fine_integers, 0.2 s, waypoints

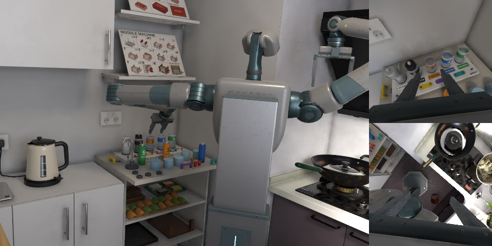R 176 -329 569, 0 0 -100, -13 -99 0, 128. L 540 575 182, 53 43 -73, 63 -77 0, 65. Base. Camera -1409 -33 651, 96 21 -19, 23 -97 6
17583,-32886,56871,31316,-2044,-62,12800,53995,57505,18210,-25581,-9169,-10043,6465,0,0,0

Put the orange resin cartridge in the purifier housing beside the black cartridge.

17621,-32887,56863,31325,-2045,-61,12800,53567,51916,16678,-24261,-11143,-9502,6465,-1,-11,-2
